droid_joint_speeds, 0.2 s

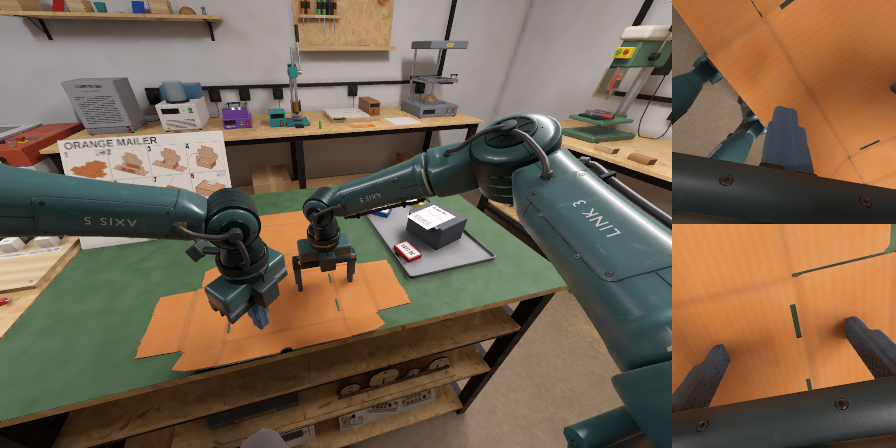R joints 103 16 -126 80 -70 61 -125, 520 -96 15, 1 0 -100, -1 -100 0, 110. L joints 110 20 -113 107 -76 70 -57, 395 42 89, 0 0 -100, 68 -73 -1, 0. Torso joints 406. Base. Camera 112 -21 471, 79 -20 -58, -24 -97 0

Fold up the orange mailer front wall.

[0.01, 0.00, 0.00, 0.00, 0.00, 0.01, 0.00, 0.00, 0.21, -0.08, -0.14, 0.33, 0.14, -0.21, 1.61, 1.00, -0.003, 0.000, 0.000, 0.00]
